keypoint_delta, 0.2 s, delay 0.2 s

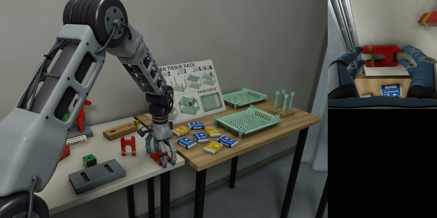R -14 540 838, 0 100 1, -54 -1 84, 98, tips 18 -56 147, 18 58 147, -18 56 146, -18 -58 147. Camera 554, 0 38 93, 100 0 0

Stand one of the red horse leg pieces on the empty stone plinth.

R500499500482500528519500472t500516500i500476501m500475500r500527500
